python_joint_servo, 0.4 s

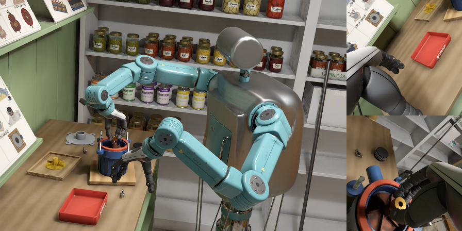R joints 105 16 -111 62 118 -114 -163, 484 -189 1030, 0 1 -100, -89 -46 0, 19, tips 16 28 125, 26 63 126, 6 62 125. L joints 60 48 -26 95 77 -90 -15, 528 291 1090, 0 0 -100, -71 71 0, 96, tips 15 12 123, 21 -106 124, 4 -106 125. Torso joints 337. Base. Camera 861 1459 1760, -33 -88 -35, -94 31 9
right.servo_j([1.837, 0.274, -1.941, 1.091, 2.055, -1.982, -2.844])
right.gripper.move(0.019)
right.move_thumb(0.016, 0.028, 0.125)
right.move_index(0.026, 0.063, 0.126)
right.move_middle(0.006, 0.062, 0.125)
left.servo_j([1.051, 0.835, -0.450, 1.665, 1.340, -1.567, -0.266])
left.gripper.move(0.096)
left.move_thumb(0.015, 0.012, 0.123)
left.move_index(0.021, -0.106, 0.124)
left.move_middle(0.004, -0.106, 0.125)
torso.move(0.337)
base.move(0.000, 0.000, 0.000)

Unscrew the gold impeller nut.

right.servo_j([1.818, 0.417, -1.906, 1.050, 2.334, -1.796, -2.211])
right.gripper.move(0.031)
right.move_thumb(0.015, 0.022, 0.125)
right.move_index(0.025, 0.070, 0.126)
right.move_middle(0.006, 0.068, 0.126)
left.servo_j([1.054, 0.836, -0.448, 1.668, 1.342, -1.570, -0.263])
torso.move(0.335)
